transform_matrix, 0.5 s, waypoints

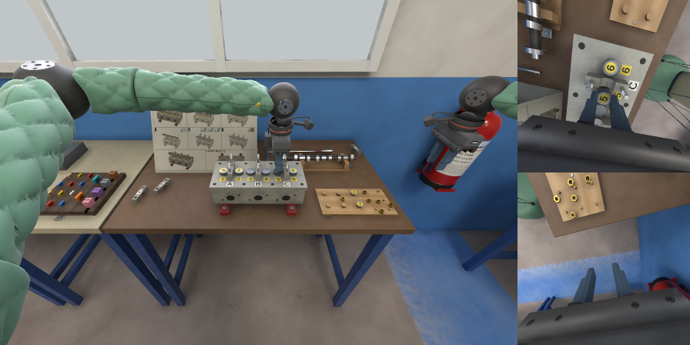R 653 -562 152, 0 0 -100, 100 -1 0, 31. L 664 -66 136, 0 0 -100, -100 1 0, 22. Base. Head 0 39. Camera 147 -5 531, 77 0 -64, 0 -100 0
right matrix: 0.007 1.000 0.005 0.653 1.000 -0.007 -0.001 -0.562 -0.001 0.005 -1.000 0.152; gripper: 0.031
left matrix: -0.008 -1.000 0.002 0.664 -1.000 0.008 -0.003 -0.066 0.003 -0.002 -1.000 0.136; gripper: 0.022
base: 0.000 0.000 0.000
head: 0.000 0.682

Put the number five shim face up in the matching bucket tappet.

right matrix: -0.001 1.000 -0.002 0.653 1.000 0.001 0.002 -0.563 0.002 -0.002 -1.000 0.152
left matrix: -0.008 -1.000 0.002 0.665 -1.000 0.008 -0.004 -0.066 0.004 -0.002 -1.000 0.125; gripper: 0.000
